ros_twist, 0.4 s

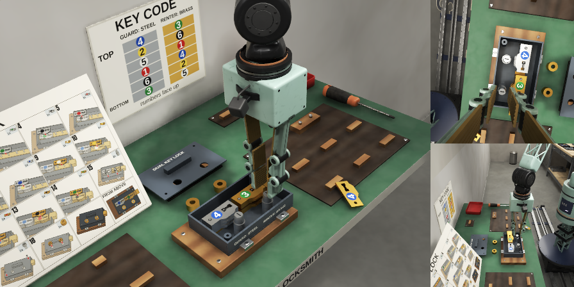R 777 140 104, 0 0 -100, 85 -52 0, 27. Base. Camera 619 887 750, 26 -77 -59, -96 -26 -8

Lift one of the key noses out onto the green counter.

twist: {linear: {x: -0.002, y: -0.001, z: -0.045}, angular: {x: 0.00, y: 0.00, z: 0.00}}
gripper: {position: 0.027}
cmd_vel: {linear: {x: 0.000, y: 0.000}, angular: {z: 0.000}}
